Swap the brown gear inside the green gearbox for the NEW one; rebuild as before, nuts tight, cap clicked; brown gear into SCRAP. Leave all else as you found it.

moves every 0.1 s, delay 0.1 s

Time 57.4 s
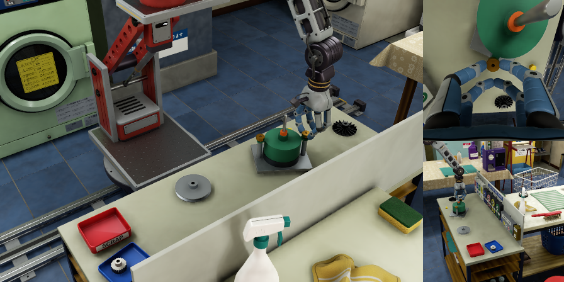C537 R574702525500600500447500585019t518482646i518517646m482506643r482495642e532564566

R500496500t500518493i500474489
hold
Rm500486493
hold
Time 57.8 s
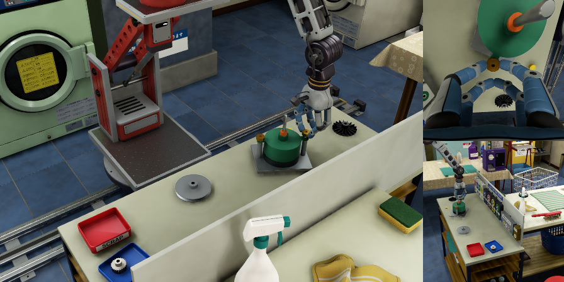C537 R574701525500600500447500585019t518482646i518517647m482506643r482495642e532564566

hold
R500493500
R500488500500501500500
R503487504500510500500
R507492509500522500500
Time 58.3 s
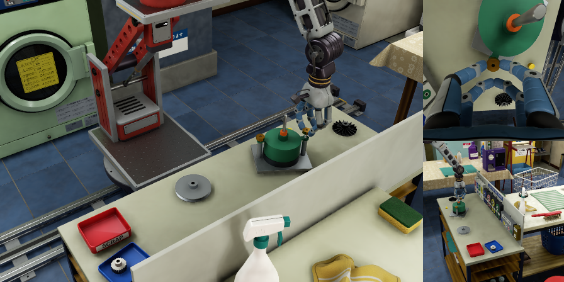C537 R574698525500600500447500585019t518482646i518517647m482506643r482495642e532562567

R511497514500534500500
R513504517500543500500
R513508518501548500500
R512510519501549500500
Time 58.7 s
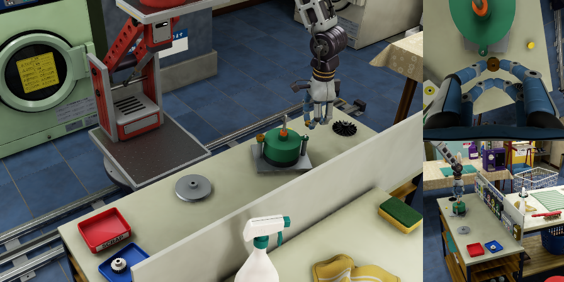C537 R578697530500600500491500600019t518482646i518517647m482506643r482495642e534560570

R510512519500549500500
R509514520500549500500
R508518521500549500500
R507522521500548500500
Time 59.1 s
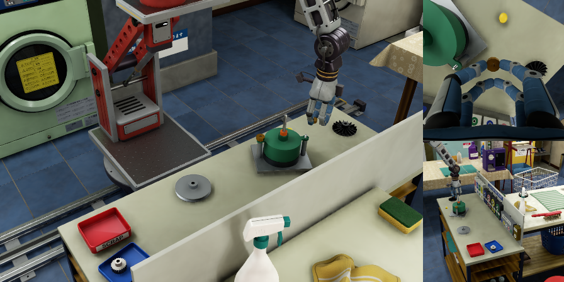C537 R582702538500600500559500581019t518482646i518517647m482506643r482495642e538563574

R506527520500543500500
R505531516500537500500
R502532511501523500500
R500528504500510500500
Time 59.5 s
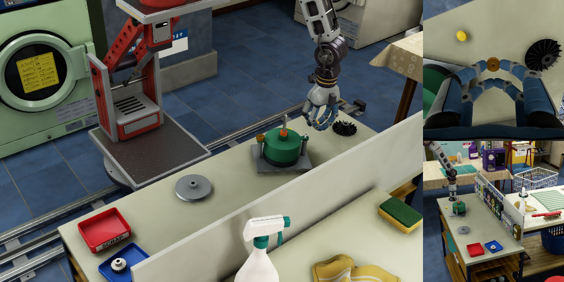C537 R585713547500600500595500530019t518482646i518517647m482506643r482495642e544571577

R500520501
R501512501
hold
R500501499
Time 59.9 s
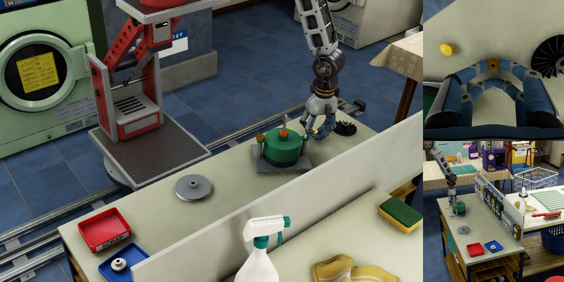C537 R585722548500600500598501521019t518482646i518517647m482506643r482495642e545579577

hold
R499501500
Rt500513494i500480492m500490495r500510495
R500500500500501500500t500505499i500493498m500496499r500504499
Rt500499500i500500501m500501500r500499500
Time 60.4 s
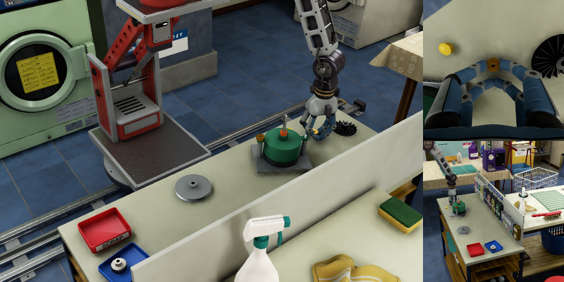C537 R585722548500600500598500522019t518482646i518518647m482506643r482495642e545579577

R500500500i500501500
R500500500500499500500
Rt500499500i500501500m500501500r500499500
R500500500t500497500i500503500m500502500r500497500
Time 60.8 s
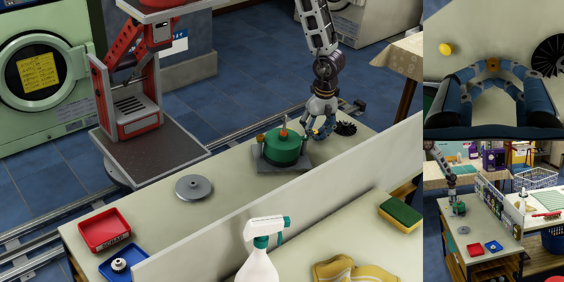C537 R585722548500600500598500521023t518480647i518519647m482508643r482493643e545579577

Rt500493499i500506499m500510501r500490501
Rt500494500i500505499m500513502r500486503
Rt500498500m500512502r500487503
R500498500t500501500i500501500m500508502r500491502
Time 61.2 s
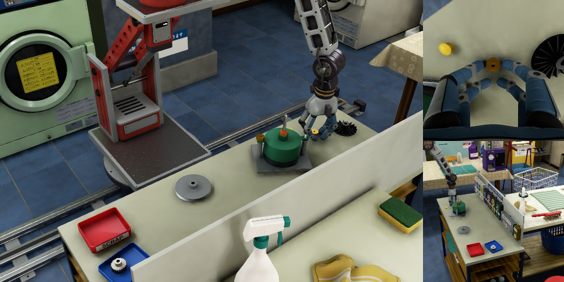C537 R585722548500600500598500522033t518474646i518524647m482516644r482485644e545579577

R500489500r500495501
R498479500500502500500
R490469498500513500500
R480464497500526500500m500501500
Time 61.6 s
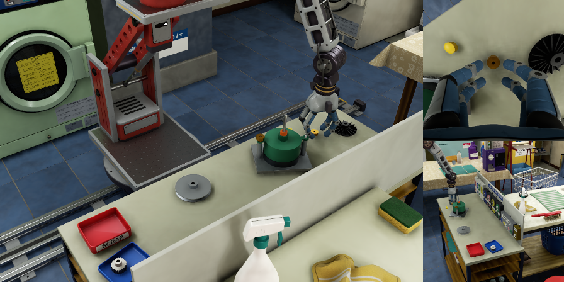C537 R585718548500600500598500520034t518475646i518525647m482523646r482477646e544574577

R470466495500538500500
R464472494500547500500
R462478493501551500500
R463481494501552500500
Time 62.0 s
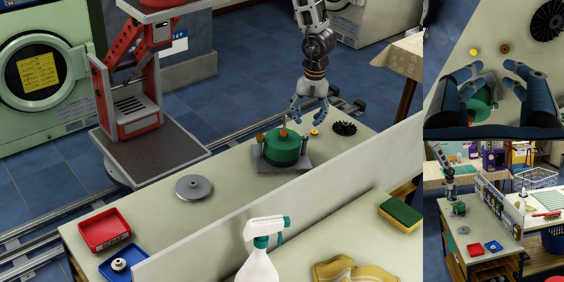C537 R573704546500600500595500469034t518475646i518525647m482524646r482476646e537558575

R465485493500553501500
R467486493500553501500
R469488492500553500500
R471489492500553500500
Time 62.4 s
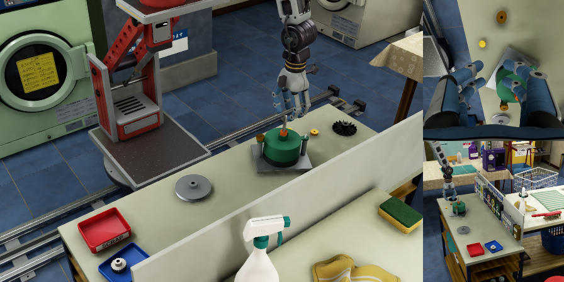C537 R558697543500600500546500411034t518475646i518525647m482524646r482476646e529548572

R474492491501553501500
R477493489500553500500
R479494486500553500500
R482494485500553500500
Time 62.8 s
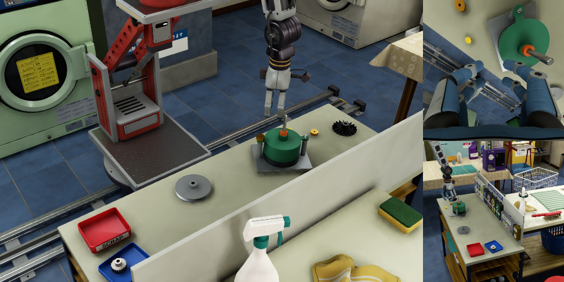C537 R547693539500600500469500405034t518475646i518525647m482524646r482476646e521543568

R484497482500553501500
R485499480500553501500
R488502478500551500500
R490505479500546500500
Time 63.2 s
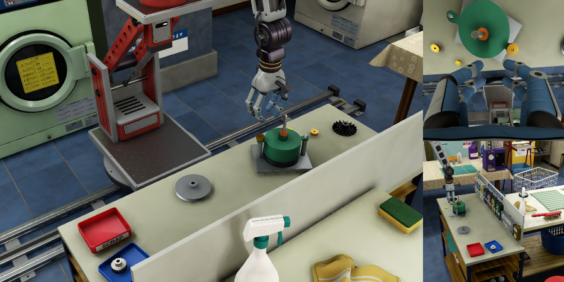C537 R540691531500600500411500454034t518475646i518525647m482524646r482476646e515543564

R494509483500534500500
R496511489500521500500
R498508495500510500500
hold
